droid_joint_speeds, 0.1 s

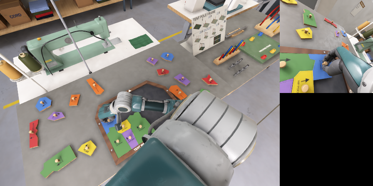R joints -3 37 -30 120 33 -58 -5, 377 -80 30, 0 1 -100, 71 71 0, 3, tips 15 37 124, 24 58 125, 7 53 125, -10 43 56, -22 41 51. Torso joints 811. Base. Head -44 59. Camera 100 -51 696, 37 -35 -86, -70 -72 0

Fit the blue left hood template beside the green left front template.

[-0.02, 0.00, -0.01, -0.03, -0.01, 0.04, -0.01, 0.95, -0.011, -0.081, 0.022, 0.015, 0.084, 0.032, -0.003, 0.013, 0.003, 0.000, 0.000, 0.000, 0.000, 0.000, 0.000, 0.000, 0.000, 0.000, 0.00, 0.00, 0.00]
